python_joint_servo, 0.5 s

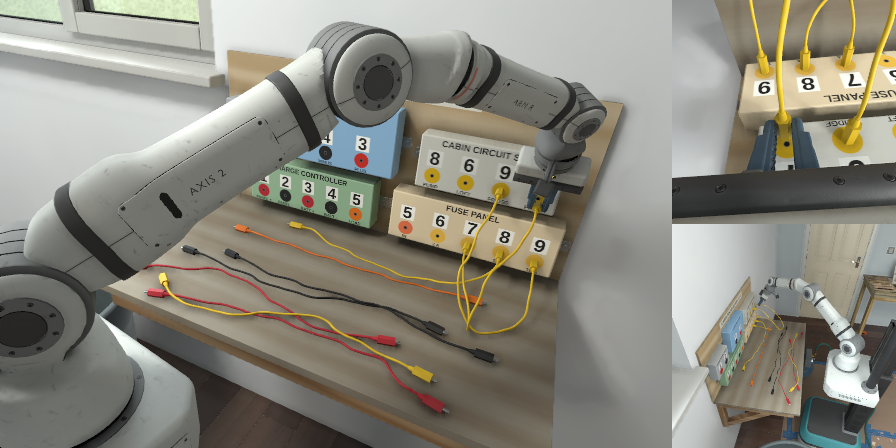R joints 32 55 51 24 53 -51, 779 -356 207, 49 8 -87, -15 99 1, 15. Torso joints 543. Camera -70 -435 547, 75 47 -48, 55 -83 6
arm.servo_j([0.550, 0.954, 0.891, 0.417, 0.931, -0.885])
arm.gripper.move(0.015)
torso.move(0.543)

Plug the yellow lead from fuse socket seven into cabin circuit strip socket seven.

arm.servo_j([0.538, 0.982, 0.836, 0.407, 0.941, -0.844])
arm.gripper.move(0.000)
